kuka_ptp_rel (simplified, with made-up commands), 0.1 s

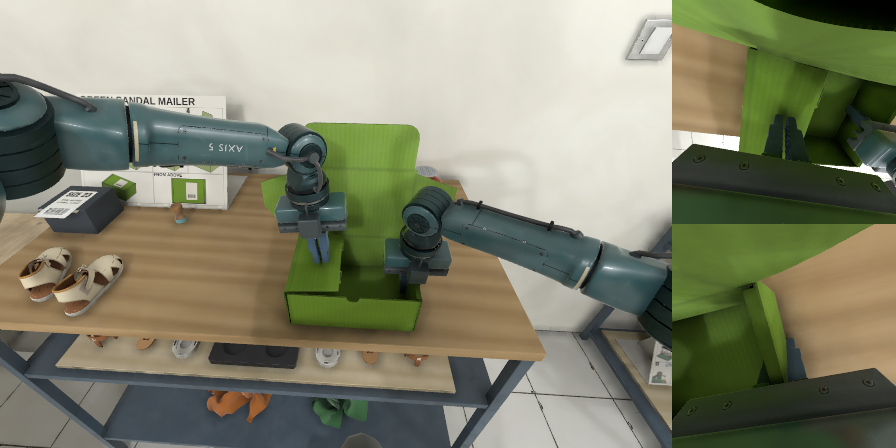R joints 72 26 -83 83 67 -84 57, 535 -108 18, 14 -1 -99, 0 -100 1, 9. L joints 104 19 -116 79 -68 67 -126, 524 63 105, 0 -11 -99, 0 -99 11, 6. Torso joints 355. Base. Head 4 38. Camera 114 6 496, 79 6 -61, 7 -100 0

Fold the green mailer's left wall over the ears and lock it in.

R: GRIP(0.0)
L: PTP_REL {A1 0.46, A2 -1.76, A3 -0.78, A4 -1.05, A5 -0.43, A6 1.93, A7 0.73}
L: GRIP(7.8)
